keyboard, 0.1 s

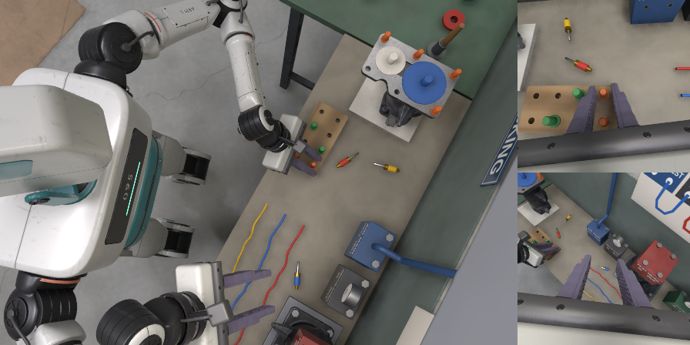R 5 727 -111, 60 80 6, 10 0 -99, 46. L 136 1097 149, 56 80 -23, -38 0 -93, 28. Base. Camera 1135, 0 99 12, 100 0 0

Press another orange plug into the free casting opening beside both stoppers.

L> x28
